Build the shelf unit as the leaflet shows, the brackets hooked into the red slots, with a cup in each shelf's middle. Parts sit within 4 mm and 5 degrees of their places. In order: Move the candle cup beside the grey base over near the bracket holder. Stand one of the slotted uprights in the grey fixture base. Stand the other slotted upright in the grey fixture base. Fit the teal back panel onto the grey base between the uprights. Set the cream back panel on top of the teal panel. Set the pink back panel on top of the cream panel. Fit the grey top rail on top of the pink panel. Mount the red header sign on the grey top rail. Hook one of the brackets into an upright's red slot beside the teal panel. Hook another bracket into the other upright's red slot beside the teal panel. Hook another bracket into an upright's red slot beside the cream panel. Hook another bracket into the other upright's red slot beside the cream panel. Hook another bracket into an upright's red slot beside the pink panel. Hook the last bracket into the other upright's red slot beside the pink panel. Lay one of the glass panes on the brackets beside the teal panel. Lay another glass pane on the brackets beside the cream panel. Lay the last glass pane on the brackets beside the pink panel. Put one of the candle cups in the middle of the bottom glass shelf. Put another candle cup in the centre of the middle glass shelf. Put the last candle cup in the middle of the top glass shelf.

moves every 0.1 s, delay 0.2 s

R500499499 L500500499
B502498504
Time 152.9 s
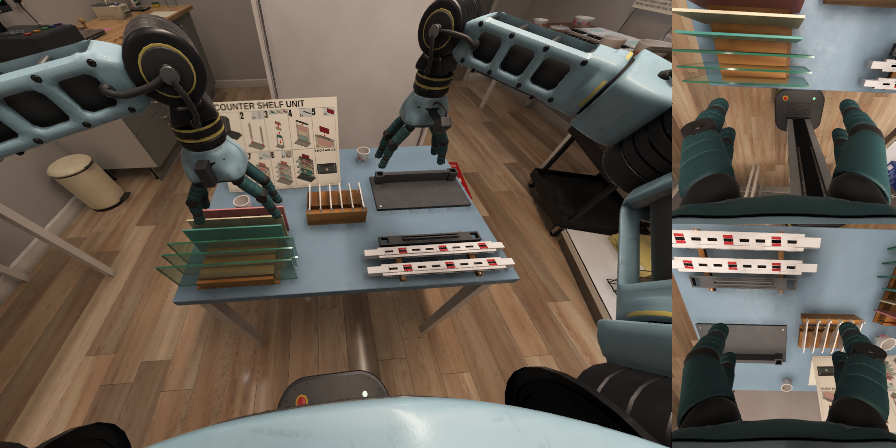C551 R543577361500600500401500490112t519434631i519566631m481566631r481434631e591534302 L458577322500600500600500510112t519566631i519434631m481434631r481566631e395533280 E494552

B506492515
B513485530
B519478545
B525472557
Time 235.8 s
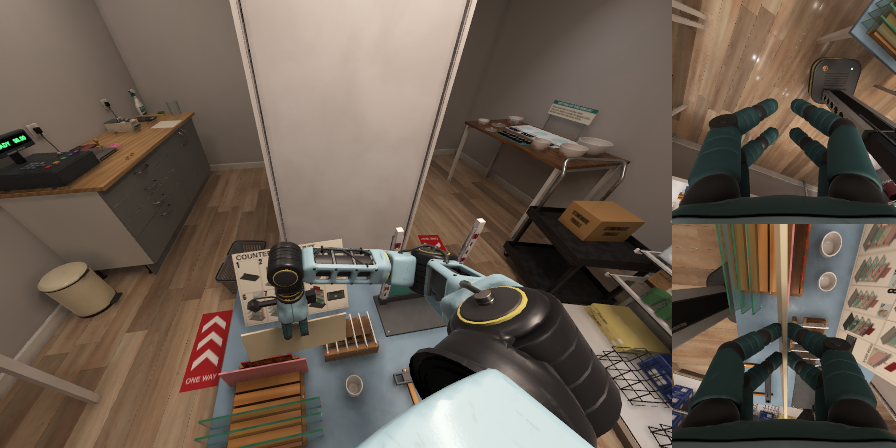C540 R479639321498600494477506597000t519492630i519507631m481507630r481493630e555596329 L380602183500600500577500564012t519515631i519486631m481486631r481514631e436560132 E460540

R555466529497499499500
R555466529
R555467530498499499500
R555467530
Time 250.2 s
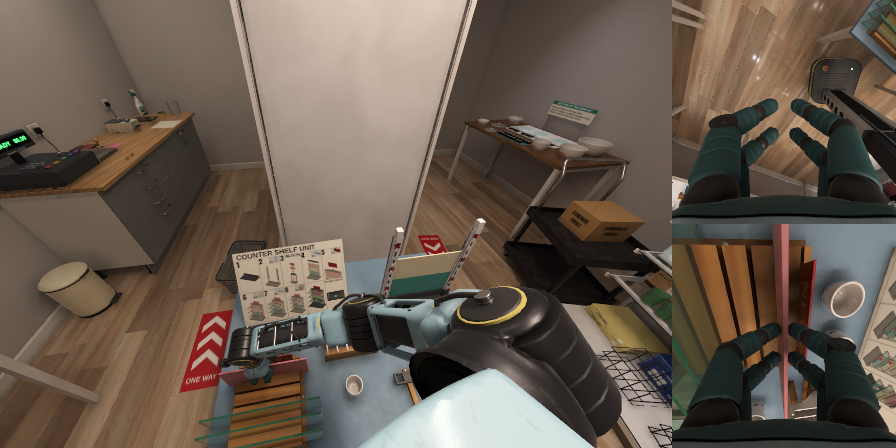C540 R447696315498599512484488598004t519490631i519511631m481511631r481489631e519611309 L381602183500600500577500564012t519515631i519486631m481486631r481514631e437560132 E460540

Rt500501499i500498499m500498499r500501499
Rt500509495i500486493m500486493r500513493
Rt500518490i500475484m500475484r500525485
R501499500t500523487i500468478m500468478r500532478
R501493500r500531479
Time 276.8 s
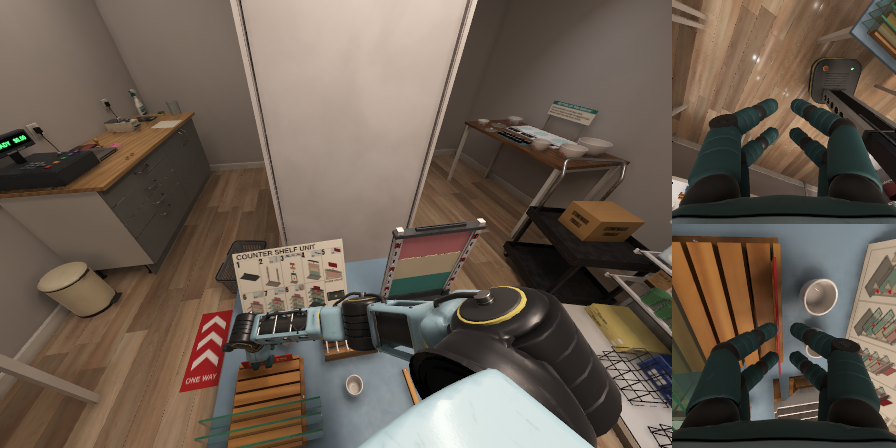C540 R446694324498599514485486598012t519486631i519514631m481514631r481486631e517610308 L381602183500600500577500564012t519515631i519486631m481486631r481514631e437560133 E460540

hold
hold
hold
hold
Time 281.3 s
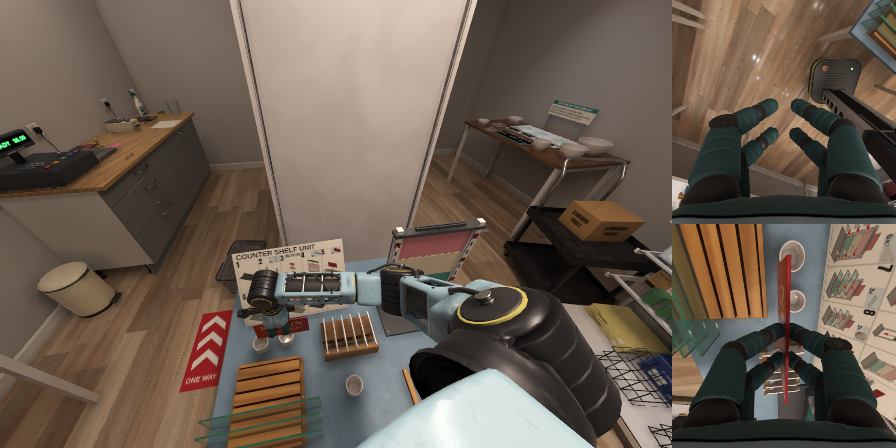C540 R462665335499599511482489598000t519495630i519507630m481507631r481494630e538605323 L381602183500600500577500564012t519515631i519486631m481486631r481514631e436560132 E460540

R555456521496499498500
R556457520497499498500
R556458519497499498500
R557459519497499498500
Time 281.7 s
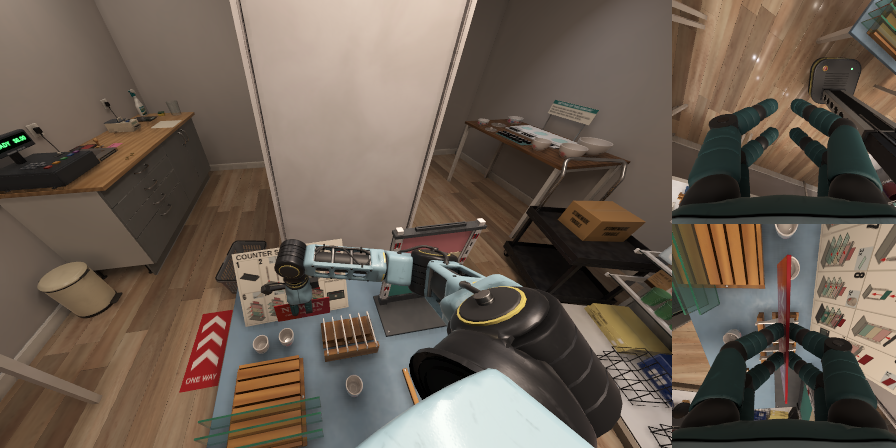C540 R479650342500600507481493598000t519495630i519507630m481507631r481494630e553598328 L380602183500600500577500564012t519515631i519486631m481486631r481514631e436560132 E460540

R557460519
R557460519498499498500
R558461519498500498500
R558461519
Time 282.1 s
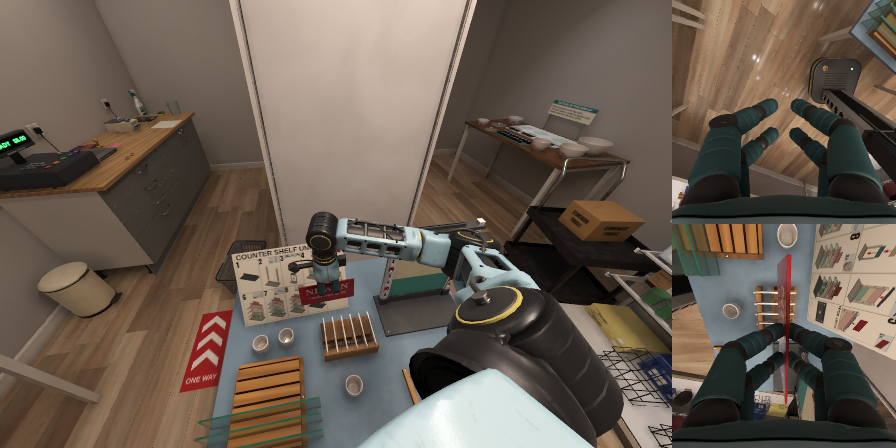C540 R498637349501600504480496598000t519495630i519507630m481507631r481494630e570587330 L380602183500600500577500564012t519515631i519486631m481486631r481514631e436560132 E460540

R559462518498500499500
R559462518
R559463519
R559463519
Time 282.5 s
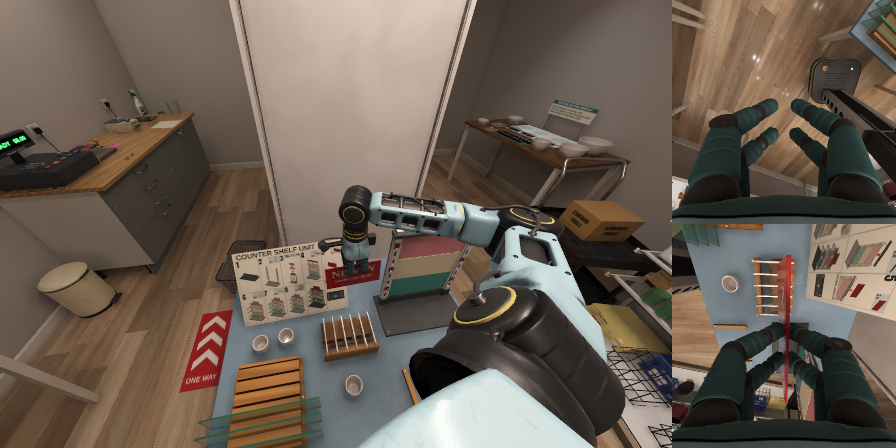C540 R516625355502600503479498598000t519495630i519507630m481507631r481494630e585571327 L380602183500600500577500564012t519515631i519486631m481486631r481514631e436560132 E460540

R559464519e520434468
R560465520
R560466521
R561468522
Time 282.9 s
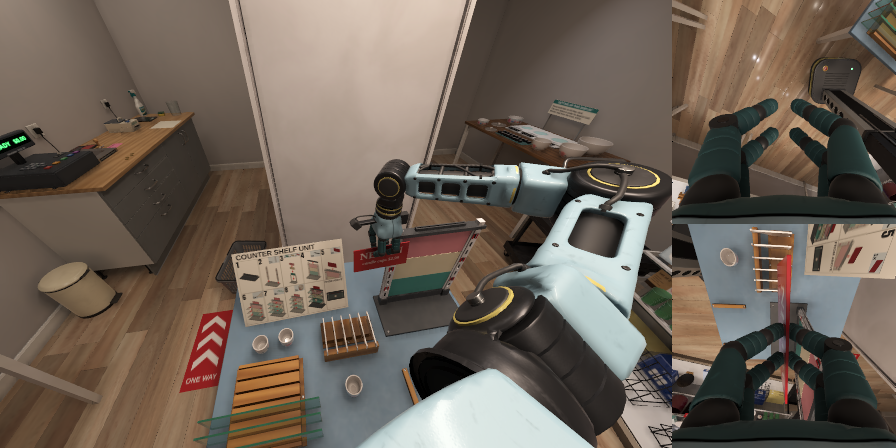C540 R536613361503600502479498598000t519495630i519507630m481507631r481494630e595546318 L380602183500600500577500564012t519515631i519486631m481486631r481514631e436560132 E460540

R560470523501501500500
R560472525502501501500
R560474527503501501500
R560477530504501501500
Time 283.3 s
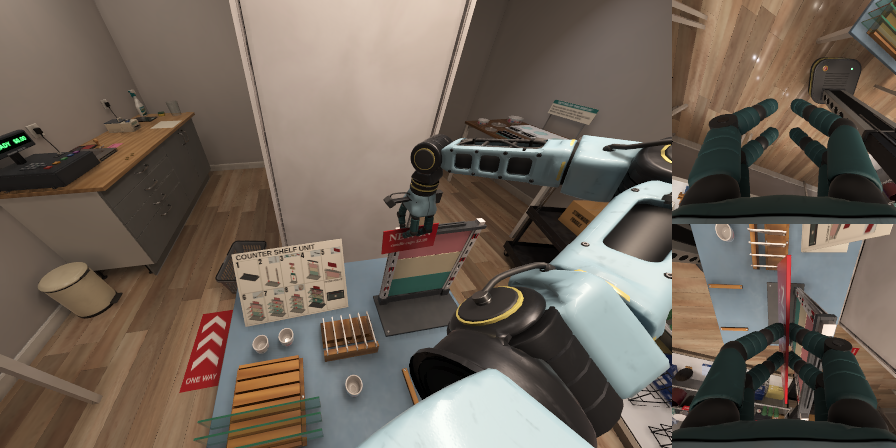C540 R555602369502600503480498598000t519495630i519507630m481507631r481494630e599534308 L380602183500600500577500564012t519515631i519486631m481486631r481514631e436560132 E460540

R558483535505502501500
R554490539506502502500
R544498538506502502500
R532504534506502502500
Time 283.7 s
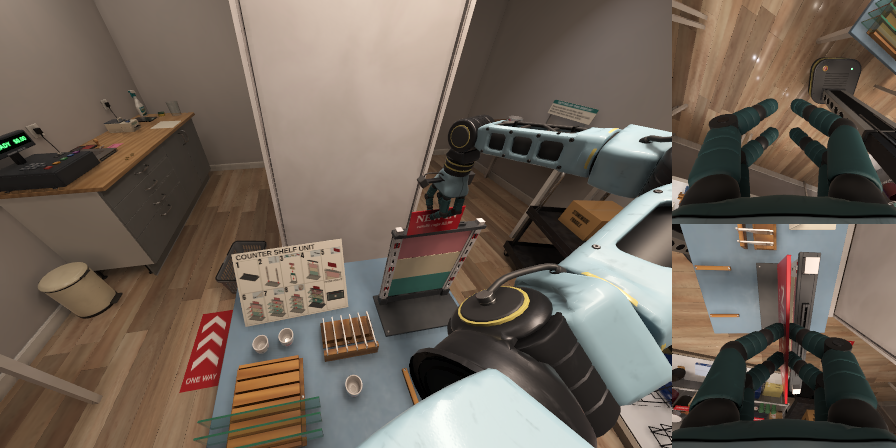C540 R575595379500600507481493598000t519495630i519507630m481507631r481494630e600532303 L380602183500600500577500564012t519515631i519486631m481486631r481514631e436560133 E460540

R518506522
R508504511
hold
hold
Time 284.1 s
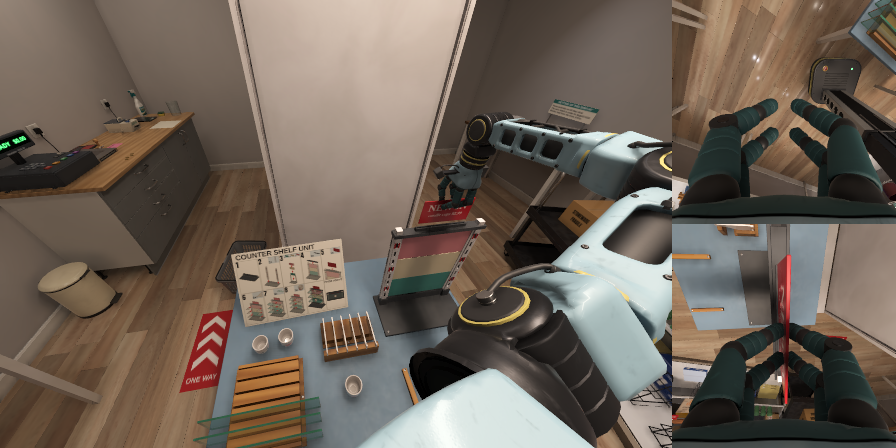C540 R585596389497599512484487598000t519495630i519507630m481507631r481494630e600536306 L380602183500600500577500564012t519515631i519486631m481486631r481514631e435560132 E460540

hold
hold
Rt500519489i500469479m500468477
hold
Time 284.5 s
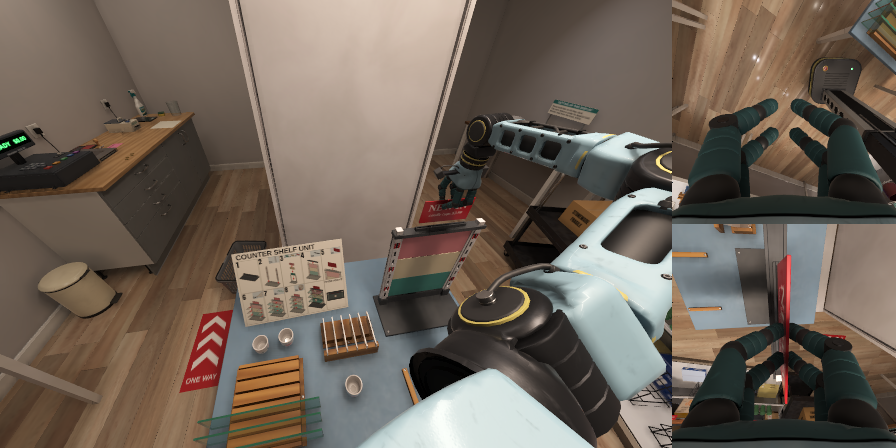C540 R586596390498599513484487598000t519495630i519507630m481507631r481494630e600537307 L380602183500600500577500564012t519515631i519486631m481486631r481514631e436560132 E460540

R498500500
hold
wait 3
R500501499501500498500
R500504498501500496500
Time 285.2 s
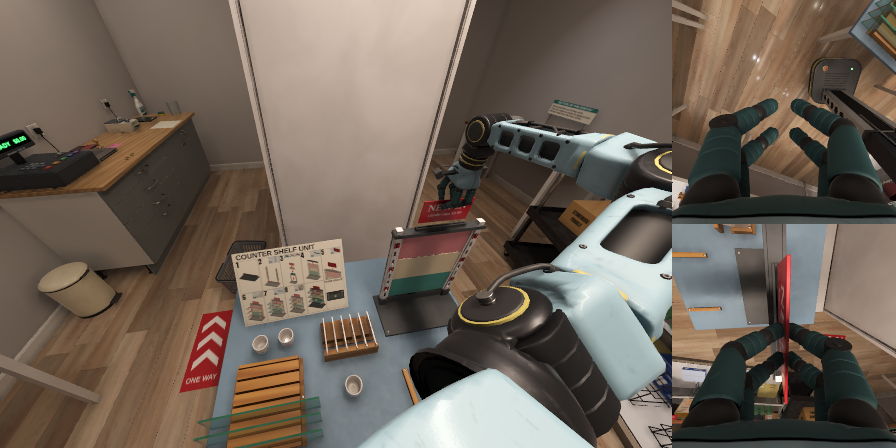C540 R585596390498599513484487598000t519495630i519507630m481507631r481494630e600537307 L380602183500600500577500564012t519515631i519486631m481486631r481514631e436560132 E460540

R500505498501500494500
R499506498501500494500
hold
R500502499501500498500
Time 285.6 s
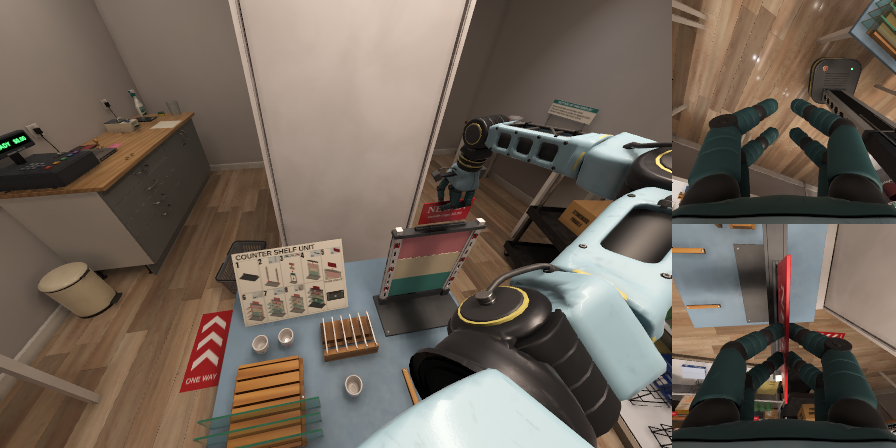C540 R585598390501599514483487598000t519495630i519507630m481507631r481494630e600536307 L380602183500600500577500564012t519515631i519486631m481486631r481514631e436560132 E460540

hold
hold
R500499499
hold
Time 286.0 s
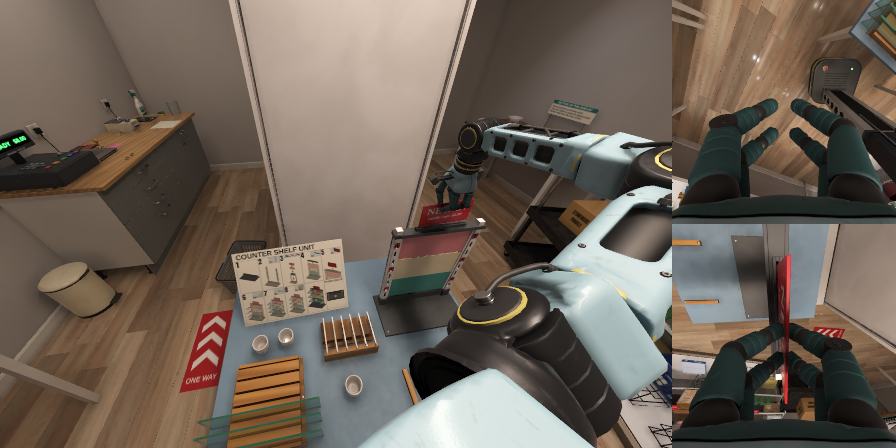C540 R585599389505599515483486598000t519495630i519507630m481507631r481494630e600536307 L380602183500600500577500564012t519515631i519486631m481486631r481514631e436560132 E460540

hold
R499500499
R499501499500499499500
R500504499
R500506499
R499506499500500500500
R498505499500500501500
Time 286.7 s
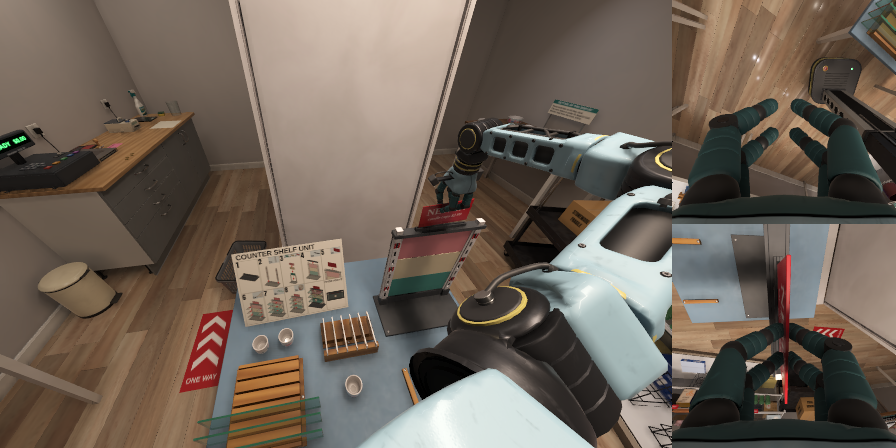C540 R585599389505599515482486597000t519495630i519507630m481507631r481494630e600536307 L380602183500600500577500564012t519515631i519486631m481486631r481514631e436560132 E460540

R500505500500500503500
R502505500500500505500
R503503500500500505500
hold
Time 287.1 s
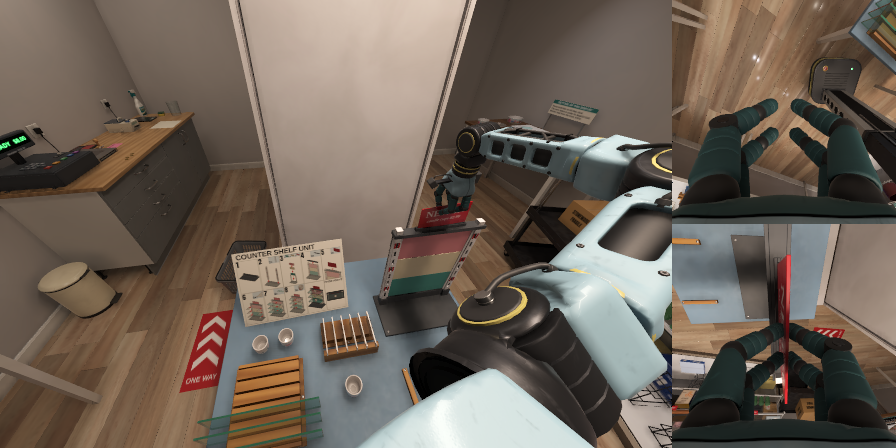C540 R585601389504599515482486597000t519495630i519507630m481507631r481494630e600536307 L380602183500600500577500564012t519515631i519486631m481486631r481514631e436560132 E460540

hold
hold
hold
R500501501498500499500
